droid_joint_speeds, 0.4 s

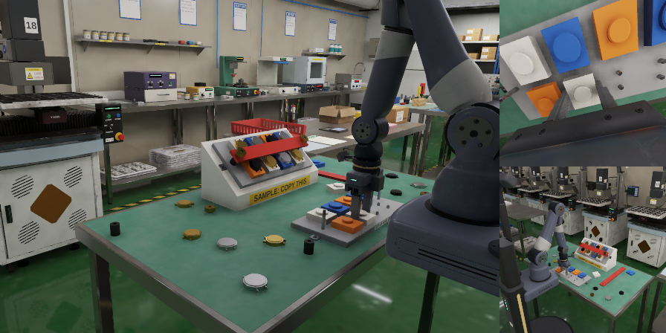R joints 0 38 131 0 11 0, 297 1 28, 0 0 -100, 2 -100 0, 49. Torso joints 527. Base. Camera -129 871 404, 66 -70 -27, -72 -69 3

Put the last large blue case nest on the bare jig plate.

[-0.01, -0.06, 0.00, -0.01, 0.06, 0.02, 0.42, 0.000, 0.000, 0.000, 0.000]
